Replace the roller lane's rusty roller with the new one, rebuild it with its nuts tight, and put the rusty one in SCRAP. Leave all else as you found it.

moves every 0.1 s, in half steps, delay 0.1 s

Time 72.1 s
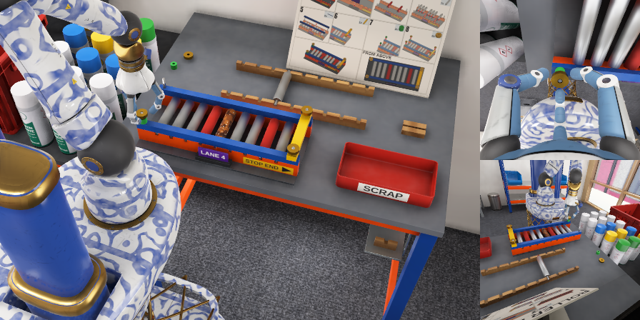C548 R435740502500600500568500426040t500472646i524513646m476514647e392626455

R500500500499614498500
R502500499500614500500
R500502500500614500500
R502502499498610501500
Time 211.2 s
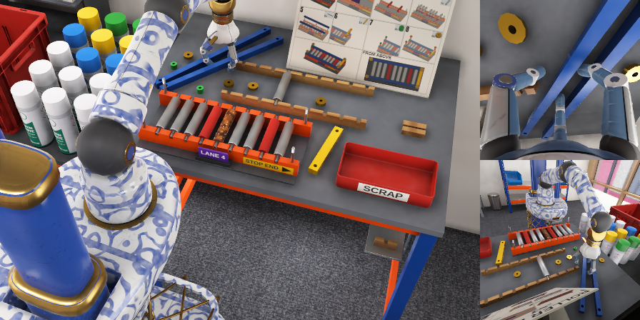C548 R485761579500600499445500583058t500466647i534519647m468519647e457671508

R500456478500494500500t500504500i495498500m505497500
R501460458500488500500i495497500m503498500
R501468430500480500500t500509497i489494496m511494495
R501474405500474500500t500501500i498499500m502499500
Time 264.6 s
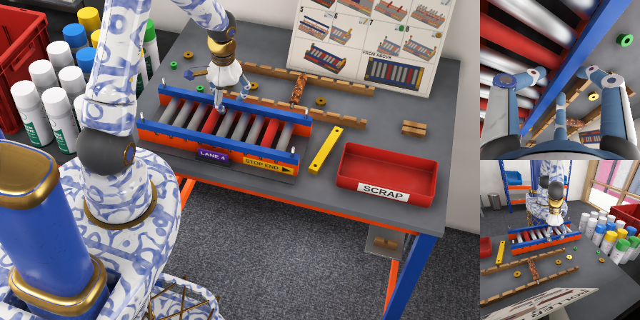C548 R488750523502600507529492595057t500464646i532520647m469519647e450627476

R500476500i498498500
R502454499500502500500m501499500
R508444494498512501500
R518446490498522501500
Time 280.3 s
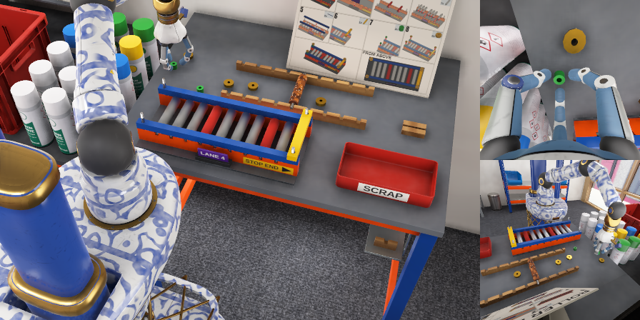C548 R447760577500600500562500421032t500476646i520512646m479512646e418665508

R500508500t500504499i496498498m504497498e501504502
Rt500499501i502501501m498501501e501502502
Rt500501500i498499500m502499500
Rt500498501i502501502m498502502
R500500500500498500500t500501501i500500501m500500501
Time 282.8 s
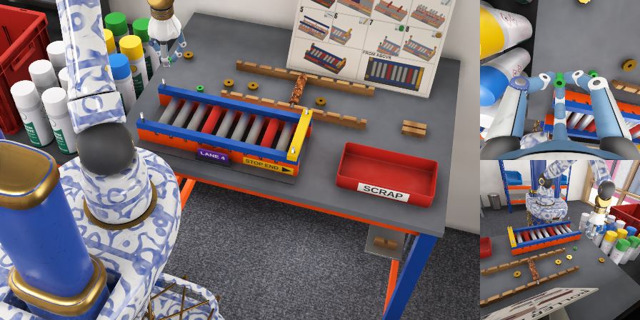C548 R446742556500600501587501451014t500484646i513507645m487507646e416639491

R497458413497476499500
R498472433497482499500
R498488458497488499500
R499500477
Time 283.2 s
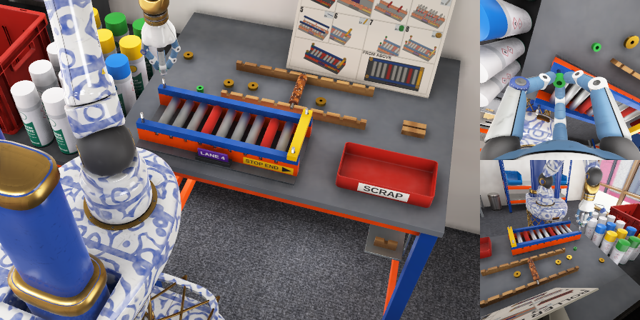C548 R446733538500600501594501467014t500484646i513507645m487507646e418626475

hold
R502502499497500499500
R500500500
hold
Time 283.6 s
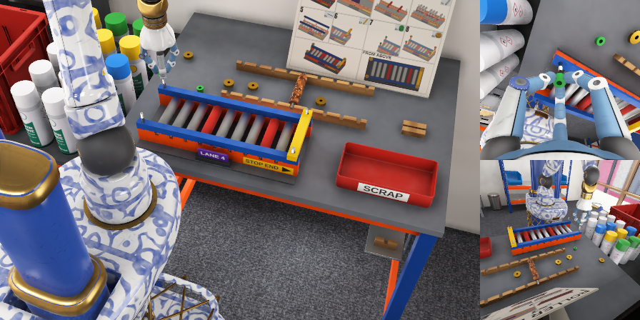C548 R446733535500600500595500469014t500484646i513507645m487507646e418625473

hold
Ri491493495m509492495
hold
hold
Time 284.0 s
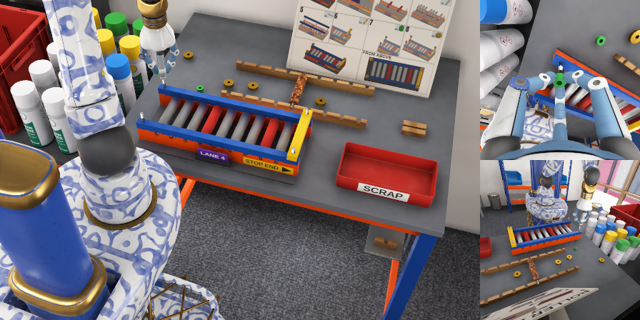C548 R445733535500600500595500469014t500484646i513507645m487507646e418625473

R502506506
R502512511
R501514509
R499510503
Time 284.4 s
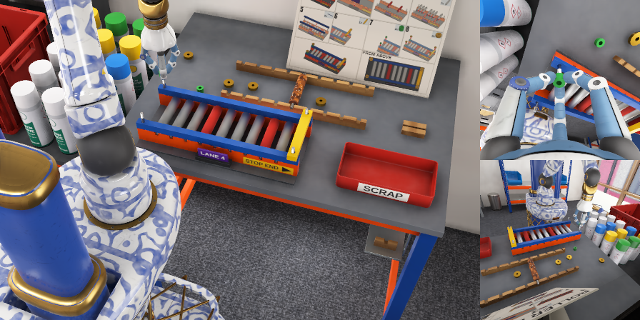C548 R446735536500600500595500469014t500484646i513507645m487507646e418626475

R498506501
R500502500
hold
hold
hold
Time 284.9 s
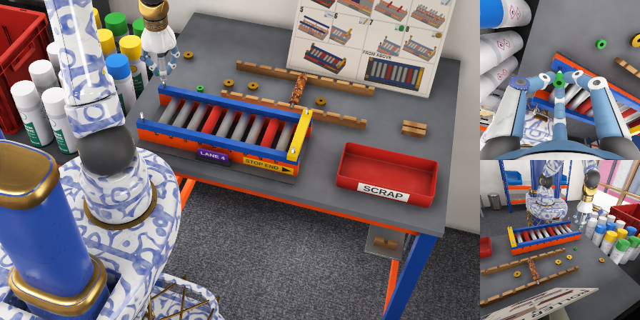C548 R446736536500600500595500469014t500484646i513507645m487507646e417627476

hold
R500500500
R501504502
R501508502
R500510500
R501510497
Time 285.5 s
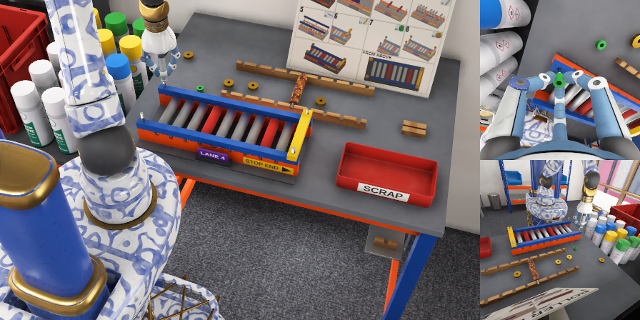C548 R446737536500600500595500469014t500484646i513507645m487507646e417627477

R500500500
hold
hold
hold
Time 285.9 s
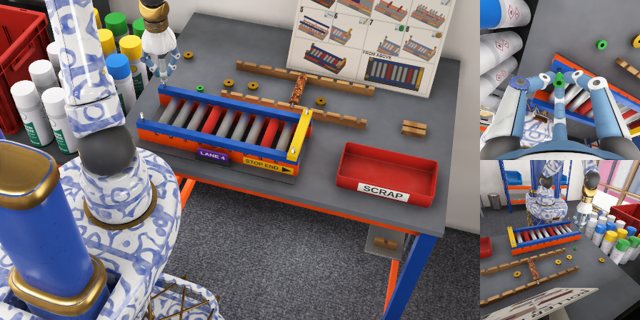C548 R446737536500600500595500469014t500484646i513507645m487507646e417627477

hold
hold
R502484499
R501472497
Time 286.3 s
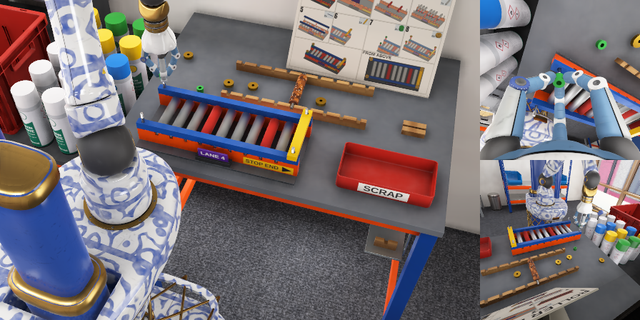C548 R446737536500600500595500469014t500484646i513507645m487507646e417627477

R499478491501500502500
R497492488t500510495i492493496m510493494
R497498492
hold
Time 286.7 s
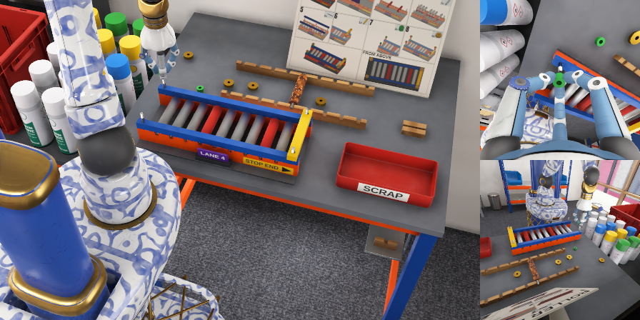C548 R446733535499600500595501469014t500484646i513507646m487507646e418625473

hold
hold
hold
R501506504
R502512511
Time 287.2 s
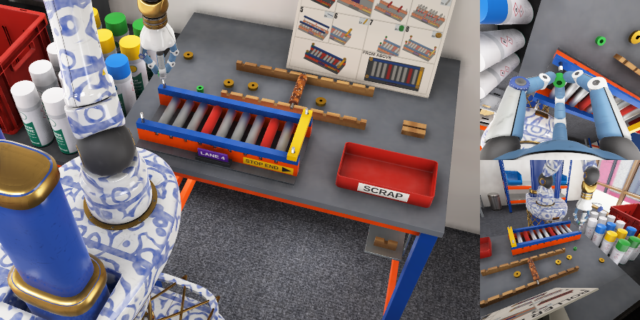C548 R445733535499600500595501469014t500484646i513507646m488507646e418625473

R501514509
R502510503
R502504499
hold
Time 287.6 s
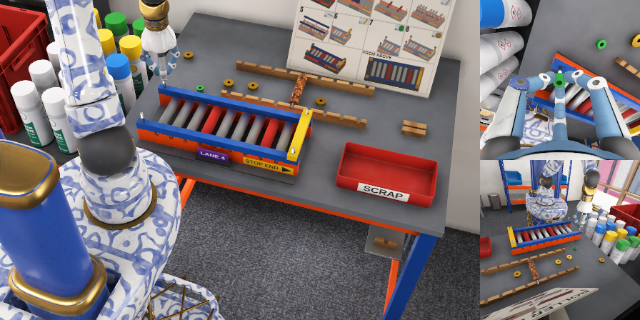C548 R446736536499600500595501469014t500484646i513507646m488507646e418626476

R500500500
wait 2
R500502500
R500504500
R500506500
R500508500
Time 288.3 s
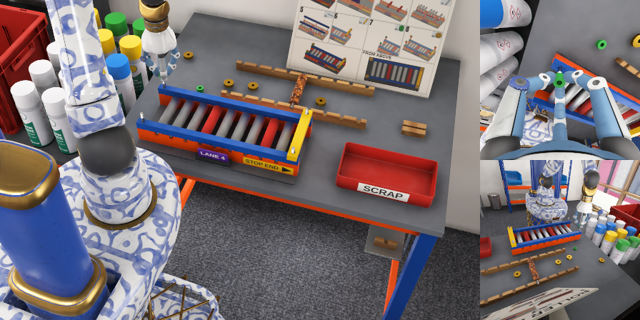C548 R446737536500600500595501469014t500484646i513507646m488507646e418626476

R500512500
R500512500i491493495m508492495
R500510500
R500508500
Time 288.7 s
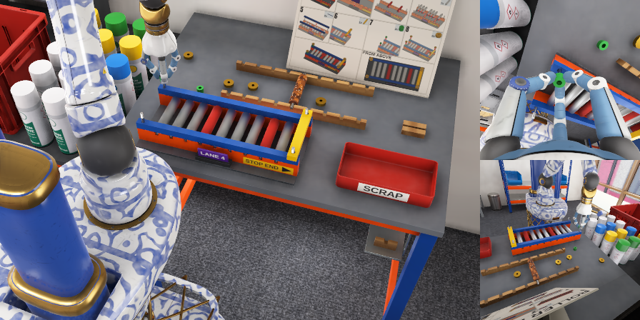C548 R446739536499600500595501469014t500484646i513507646m487507646e418627477

R500508500
R500508500
R500506500
hold
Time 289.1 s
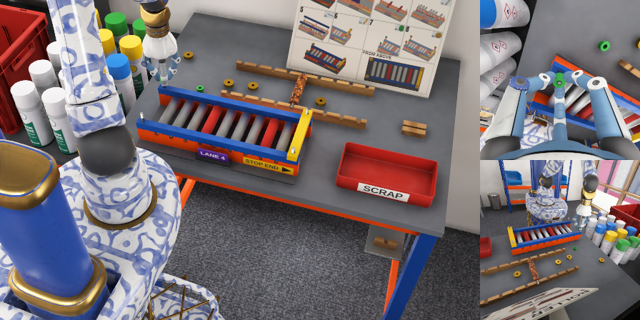C548 R446741536499600500595500469014t500484646i513507646m487507646e418628478

R498502501
R499502498
hold
R500502500
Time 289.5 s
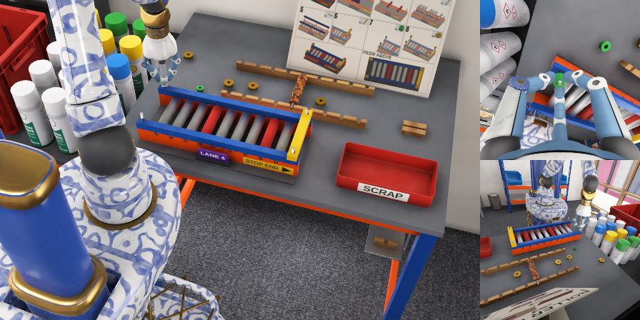C548 R446741536499600500595501469014t500484646i513507646m487507646e418628479

hold
R501502502
hold
R500502500
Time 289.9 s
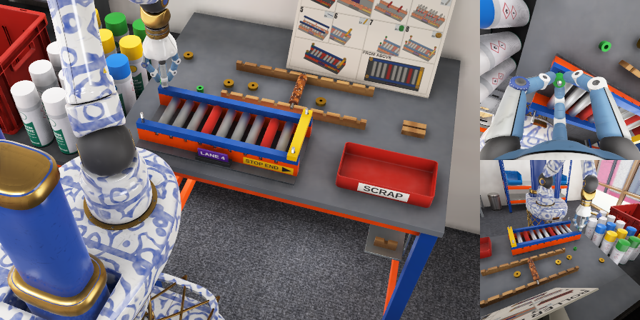C548 R446742536499600500595500469014t500484646i513507646m487507646e418628479

R500506500
R500510500
R500512500
R500512500
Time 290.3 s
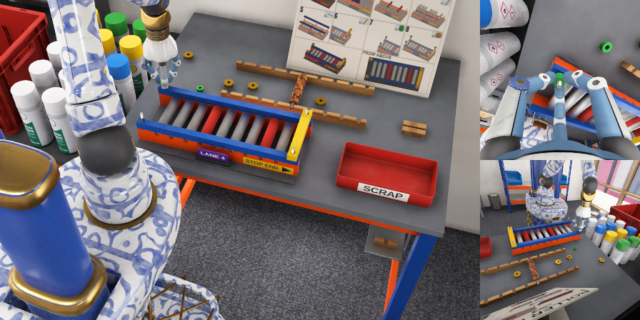C548 R446743536500600500595500469014t500484646i513507646m487507646e418629480

R500510500
R500506500
hold
hold
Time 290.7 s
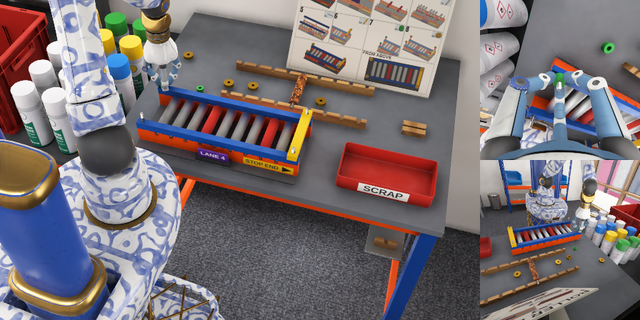C548 R446745536499600500595501469014t500484646i513507646m487507646e418630481

R500502500500494500500t500505498i495496498m504496498
R500502500500488500500t500500501i499500500m501500500
R500502500500486500500t500499500i501500500m499500500
R500502500500486500500t500499500i502500500m499501500
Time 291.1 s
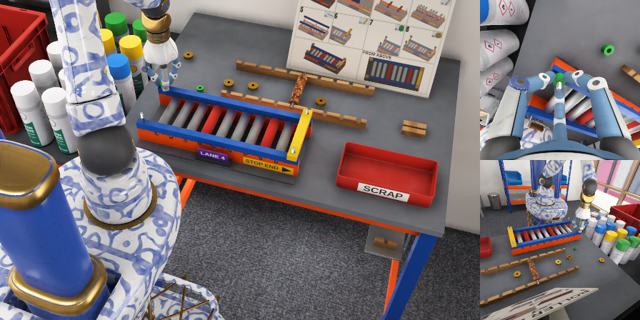C548 R446745536499600500597501474016t500483647i513508646m486507646e418630481

Rt500498499i502501500m498501500
Rt500497500i503501500m498501500
Rt500495500i505503500m495503500
Rt500497500
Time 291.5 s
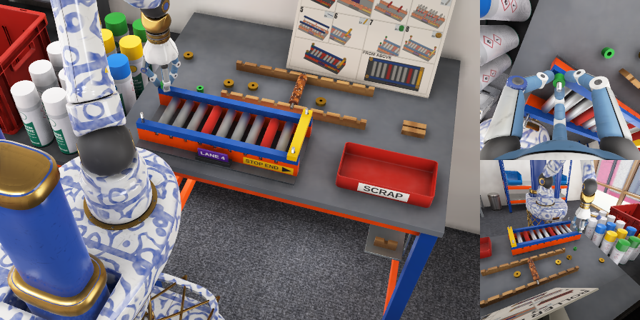C548 R446745536500600500598500479021t500480646i516509646m484508646e419630481

hold
R500490500t500497500i504503500m496503500
R500470500t500494500i505503500m495504500
R500458500500498500500i504503500
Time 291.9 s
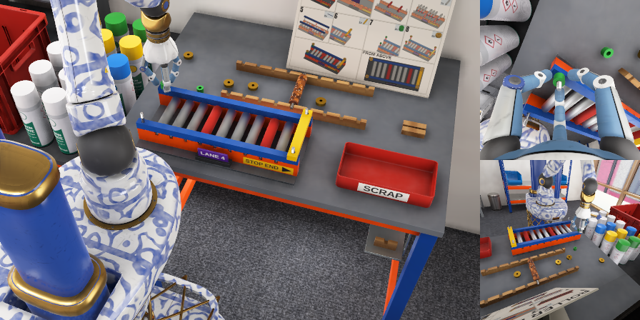C548 R446744536499600500598501479032t500476646i521512646m479511646e419629480

R506462501
R513478508
R523496516500498500500
R535512523500496500500
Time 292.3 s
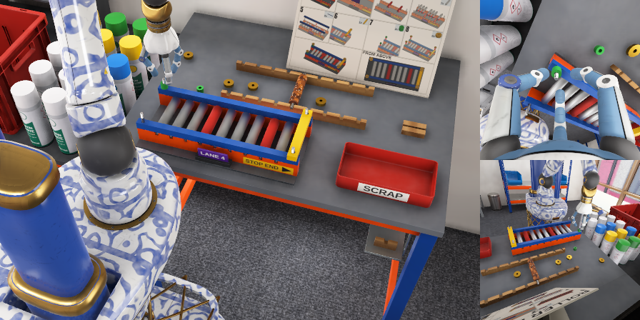C548 R448737537500600500598501480040t500472646i524514646m476514646e419627477

R548526528500496500500
R559540537500494500500
R565550543502492499500
R563552540502492499500
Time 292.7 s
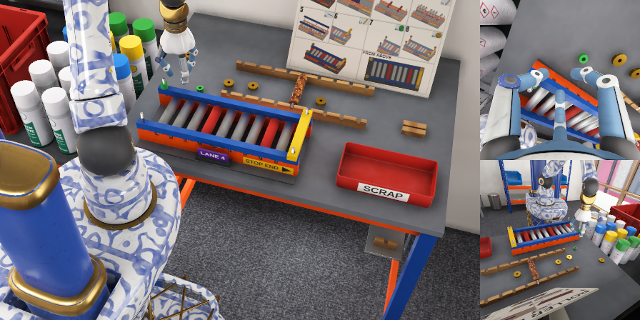C548 R456743543499600500599501483040t500472646i524514646m476514646e424633486

R550546531503494501500
R535536520
R517524510502498499500
R506514506
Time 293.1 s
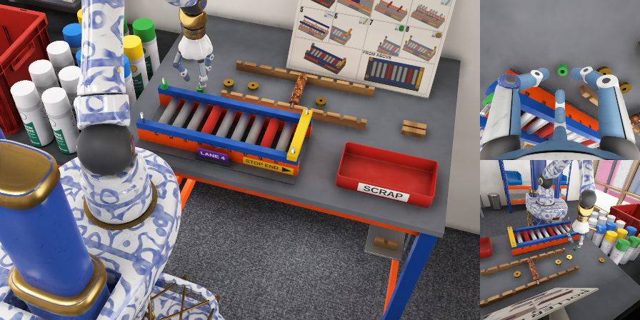C548 R467752550499600500599501488040t500472646i524514646m476514646e430642495

hold
hold
hold
hold
hold
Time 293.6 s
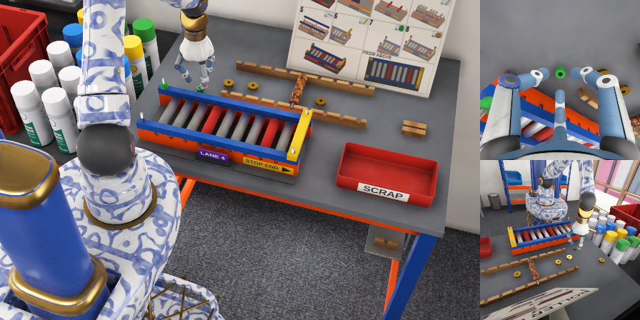C548 R468754551500600500599500488040t500472646i524514646m476514646e431643496

R502514499t500504500i496498500m504498500
R503528498
R503530498t500504500m504498500
R501524497i497498499m503498499
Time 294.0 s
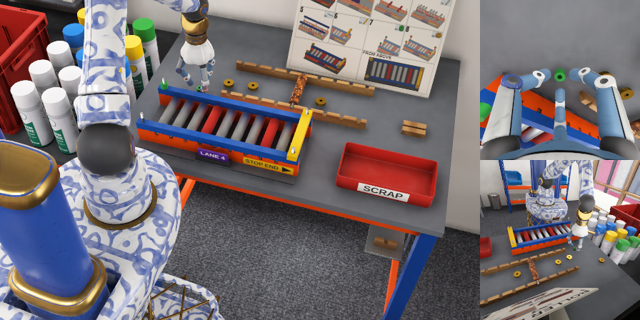C548 R468758550500600500599500488033t500475646i521512647m479513646e431644498

R499516498t500505498i493495497m507496497
R500512500t500501500i499499500m501499500
R500508500t500503499i496498499m504497499
Rt500498502i503502502m497502502
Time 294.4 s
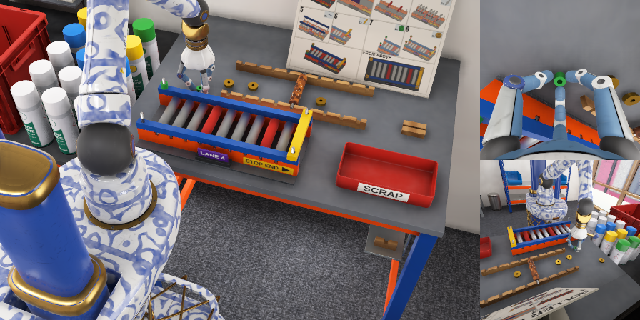C548 R468761550500600500599500488025t500478645i517510645m483510645e432646499

Rt500498501
Rt500498501
Rt500503500i498499500m502499500
R500500500500494500500t500505500i495497500m504497500
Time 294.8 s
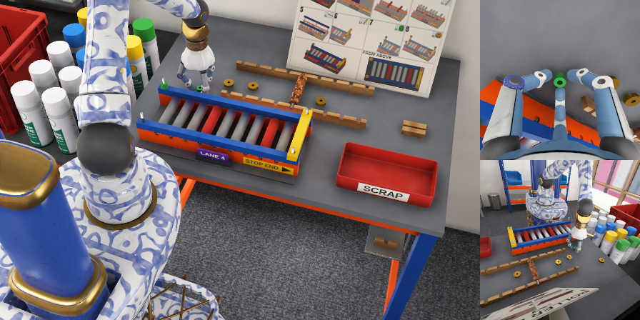C548 R468762550500600500599500488029t500477647i519511647m481511647e432646499

R500500500500488500500t500505500m504497500
R500498500500486500500t500505500i496497500m504497500
R500498500500486500500t500501499i498499499m501499499
R500500500500486500500t500504498i494497497m506497497
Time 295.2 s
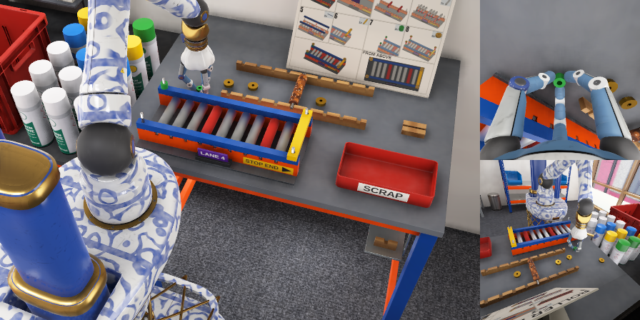C548 R468762550500600500600500496018t500483647i514508647m485508647e433646499

R500500500500486500500t500508497i490494495m510494495
Rt500510496i488493494m512493494
hold
R500500500t500508496
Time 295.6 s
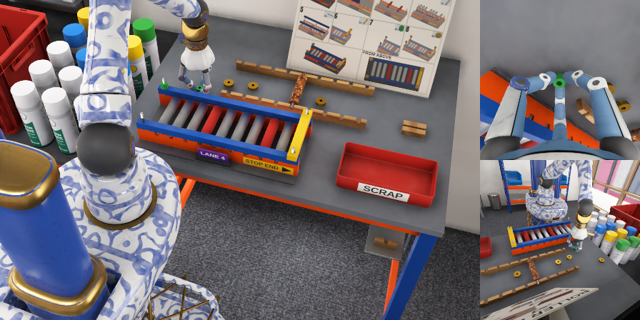C548 R468762550500600500600500504014t500484646i512507646m486508646e433646499

hold
R500496500
R499480498
R498460497
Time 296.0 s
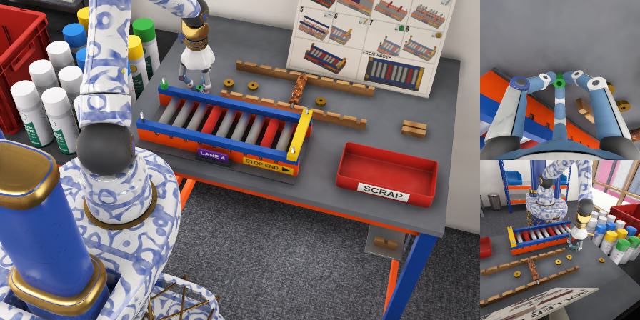C548 R468761550500600500600500504014t500485646i512507646m486508646e433646499

R496450491500502500500
R492450484500504500500
R485454478500506500500
R479456473498506501500
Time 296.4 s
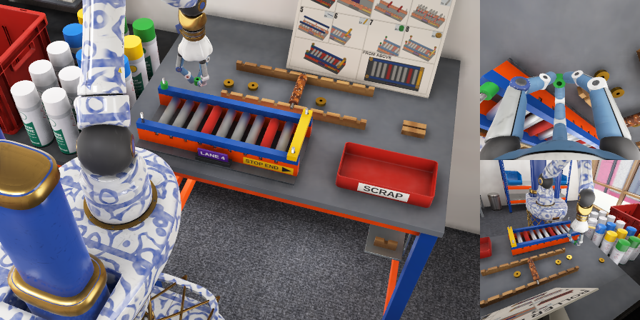C548 R467751548500600501600500502014t500485646i512507646m486508646e432640494

R475460464498506501500
R472462459500506500500e474464457
R468466452500508500500
R460470445498510501500
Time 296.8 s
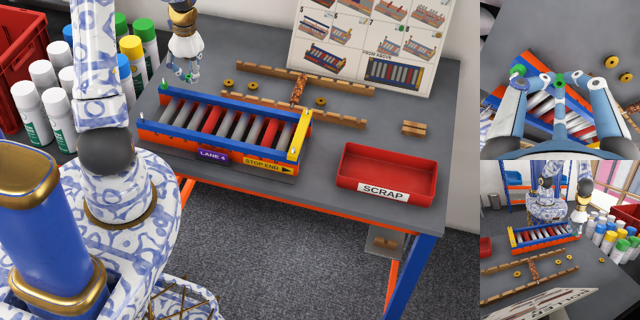C548 R462743541500600501600500498014t500485646i512507646m486508646e428632485

R456472438497510499500
R452474433497510499500
R445476422497512499500
R440478415498512501500
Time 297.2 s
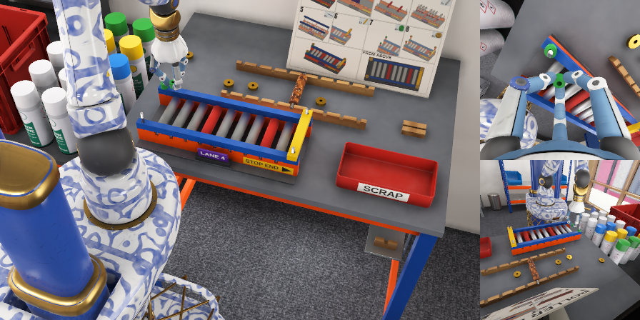C548 R453737528500600501600500491014t500485646i512507646m486508646e423623472

R439480413498512501500
R444484417497512499500
R455490434497510499500
R465496451498508501500
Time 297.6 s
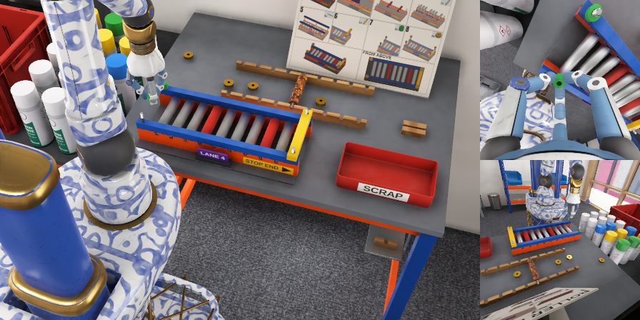C548 R441733510500600501598500482014t500485646i512507646m486508646e426615452

R478500471
R489504483
R496504493
hold
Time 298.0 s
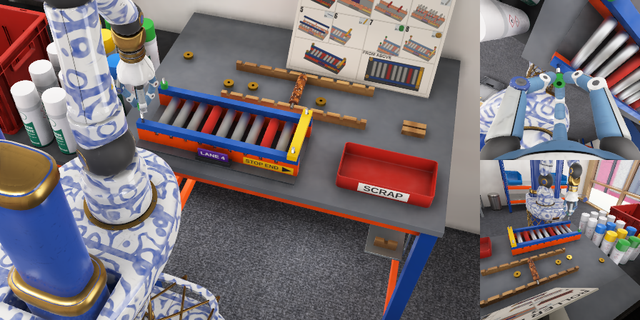C548 R436733503499600501598501478014t500485646i512507646m486508646e429613445

hold
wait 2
R498506501
R495510503
R495512503
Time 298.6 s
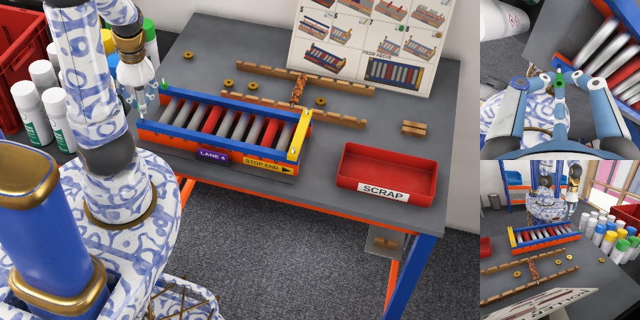C548 R435734503499600501598501478014t500485646i512507646m486508646e429614445

R498508501
hold
hold
R500502500
hold
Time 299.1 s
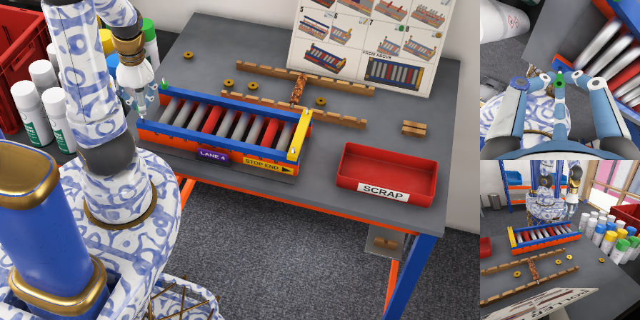C548 R435736503499600501598501478014t500485646i512507646m486508646e427614447

R500500500
hold
R500500500
R500504500
R500508500
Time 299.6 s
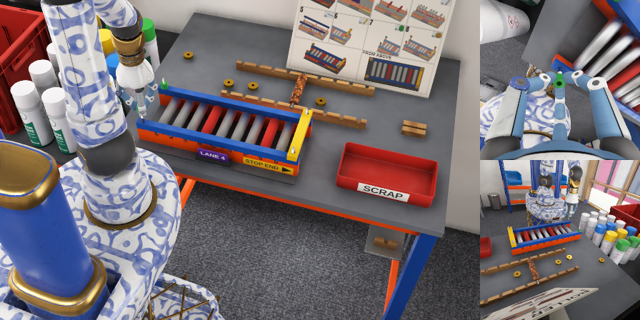C548 R435736503499600501598501478014t500485646i512507646m486508646e427614448

R500510500
R500510500
R500510500i490495494m510492494
R500510500
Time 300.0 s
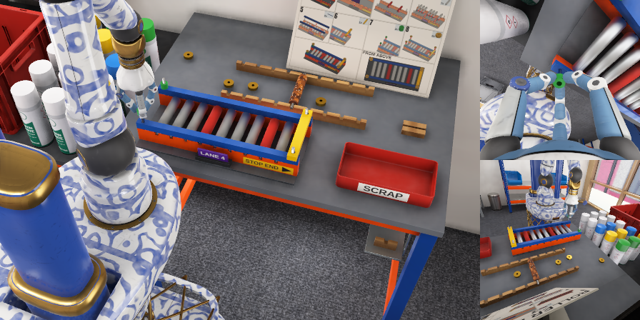C548 R435738503499600500598501478014t500485646i512507646m486508646e426615450

R500510500
R501508502
R501508502
Ri491495496m511494494
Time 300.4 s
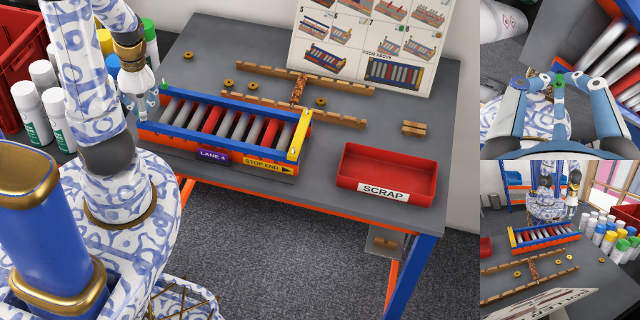C548 R435740503499600501598501478014t500484646i512507645m486507646e424615452

R498502501
R497502499
R499502498
hold
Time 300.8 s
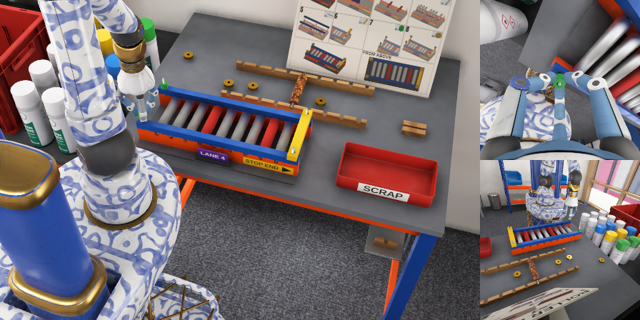C548 R435741503499600501598501478014t500485646i512507646m486507646e424615453

R502502499
R503504501
hold
R500502500
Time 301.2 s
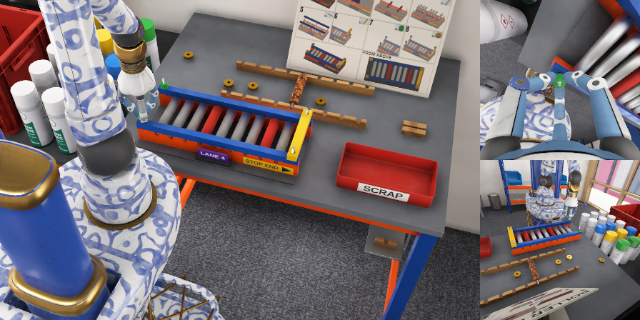C548 R435742503499600501598501478014t500485646i512507646m486507646e424616453

R497502499
R500506500
R500510500
R500510500
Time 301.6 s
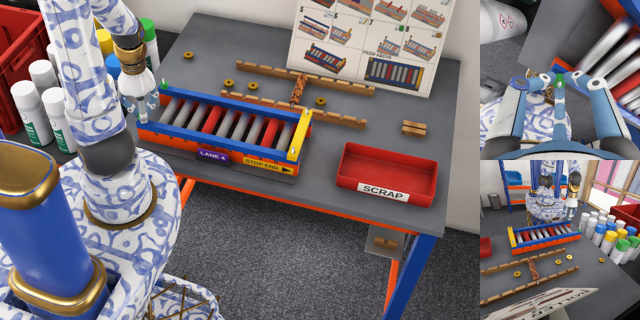C548 R435743503499600501598501478014t500485646i512507646m486507646e423616454

R500510500t499508496i490494494
R500510500
R500508500
hold
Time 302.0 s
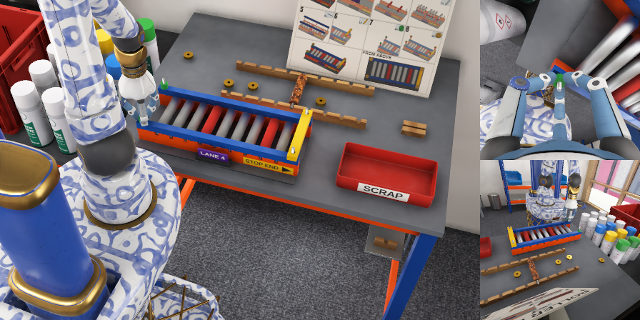C548 R435745503499600501598501478014t500485646i512507646m486507646e422617456

hold
hold
R500500500500494500500t500504498i495497497m506497497
R500500500500488500500t500501500i499500500m501500500
R500500500500486500500t500499500i501500500m499500500
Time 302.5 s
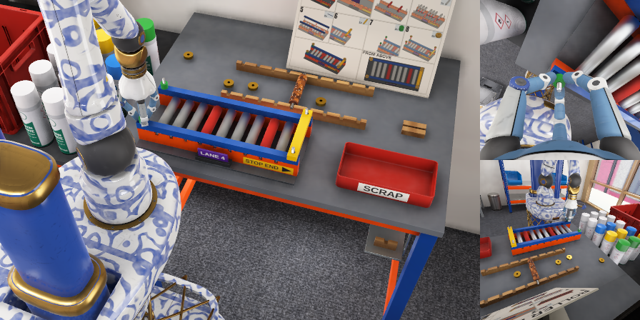C548 R435745503499600501598501480014t500484646i512507646m486507646e422617456

R500500500500488500500t500498500i501501500m499501500
R500500500500492500500t500498500i502501500m498501500
Rt500497500i502501500m498501500
R500500500t500497500i503502500m497502500
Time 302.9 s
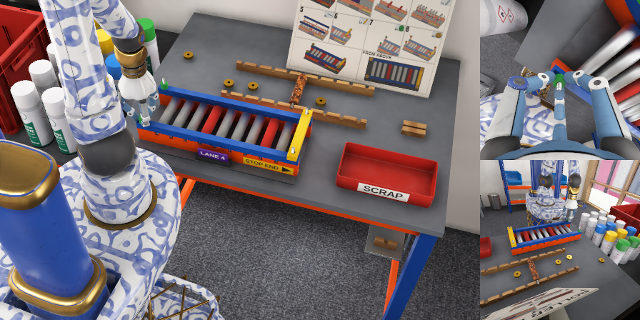C548 R435745503499600500599501488019t500482646i514508646m484508646e423617456

Rt500497500i504502500
R500496500t500498500i504502500m498502500
R500478500t500493501i508504501m494504501
R501460502500498500500
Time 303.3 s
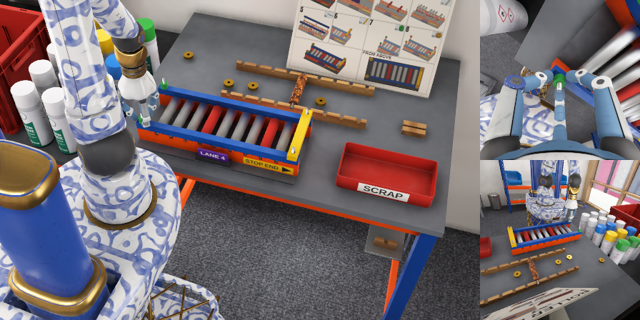C548 R435745503499600500599501488026t500479646i518510646m481510646e423617456

R512460511500486500500m496503500
R526470524500472500500t500498500
R545486545500448500500i501501500
R563500564500426500500
